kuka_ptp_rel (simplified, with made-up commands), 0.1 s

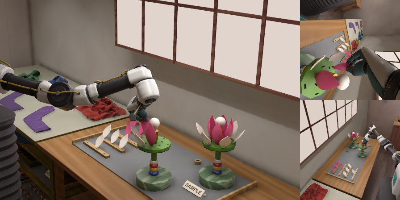R joints 58 64 41 87 -114 -134, 427 -631 278, 62 7 -78, -11 99 -1, 0, tips 14 40 125, 23 55 125, 6 53 126, -10 41 61, -21 40 55. Torso joints 368. Base. Camera -709 -1746 915, 68 65 -33, 69 -72 1

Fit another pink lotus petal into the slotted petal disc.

PTP_REL {A1 1.35, A2 -0.47, A3 -1.62, A4 -1.70, A5 -0.25, A6 -1.14}
